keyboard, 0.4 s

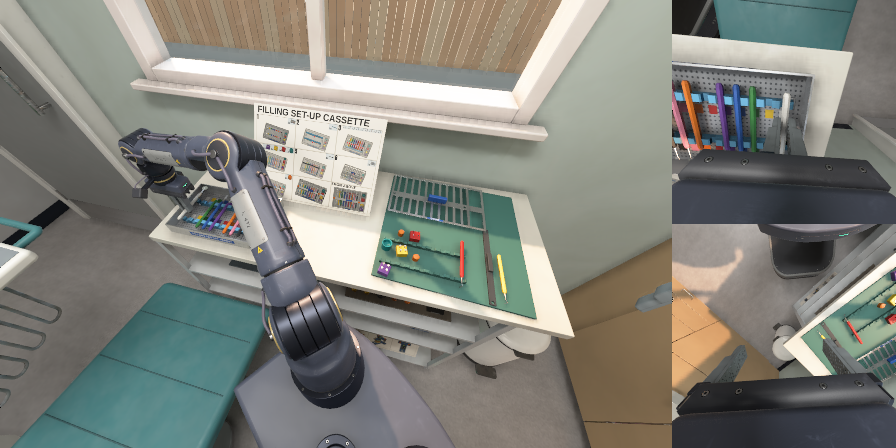R 451 312 67, 0 100 0, -62 0 78, 110. L -480 571 519, 0 100 0, -97 0 25, 9. Base. Head 52 52. Camera 621, 0 79 62, 100 0 0

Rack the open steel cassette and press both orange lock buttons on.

L> d1 f2 s1 x3
